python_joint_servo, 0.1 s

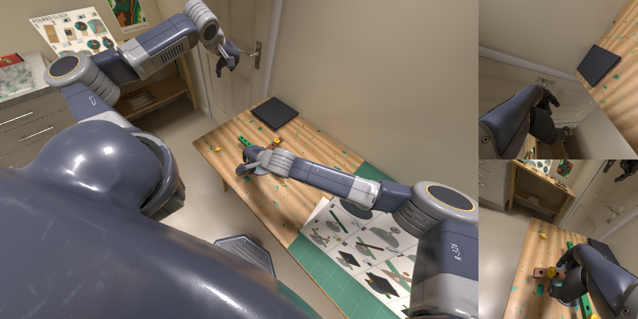R joints -1 72 -100 88 44 -46 56, 381 199 117, -6 14 -99, 60 79 7, 25, tips 15 19 125, 15 75 125, 6 43 74, -10 40 66, -21 40 59. L joints 69 95 -80 84 71 -62 -4, 583 438 334, 12 40 -91, -96 27 -1, 30, tips 15 -16 124, 15 -77 125, 6 -44 74, -10 -40 66, -21 -39 60. Torso joints 630. Base. Head 34 57. Camera 91 41 677, 44 30 -84, 56 -83 0
right.servo_j([-0.015, 1.255, -1.751, 1.541, 0.762, -0.798, 0.974])
right.gripper.move(0.025)
right.move_thumb(0.015, 0.019, 0.125)
right.move_index(0.015, 0.075, 0.125)
right.move_middle(0.006, 0.043, 0.074)
right.move_ring(-0.010, 0.040, 0.066)
right.move_little(-0.021, 0.040, 0.059)
left.servo_j([1.201, 1.663, -1.391, 1.462, 1.247, -1.086, -0.076])
left.gripper.move(0.030)
left.move_thumb(0.015, -0.016, 0.124)
left.move_index(0.015, -0.077, 0.125)
left.move_middle(0.006, -0.044, 0.074)
left.move_ring(-0.010, -0.040, 0.066)
left.move_little(-0.021, -0.039, 0.060)
torso.move(0.630)
base.move(0.000, 0.000, 0.000)
head.move(0.596, 1.000)

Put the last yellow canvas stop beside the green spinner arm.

right.servo_j([-0.032, 1.292, -1.789, 1.607, 0.661, -0.864, 0.983])
right.move_thumb(0.015, 0.019, 0.124)
right.move_middle(0.006, 0.043, 0.073)
right.move_ring(-0.010, 0.040, 0.065)
right.move_little(-0.021, 0.040, 0.058)
left.servo_j([1.201, 1.664, -1.391, 1.462, 1.248, -1.087, -0.076])
left.move_thumb(0.016, -0.016, 0.124)
left.move_middle(0.006, -0.044, 0.073)
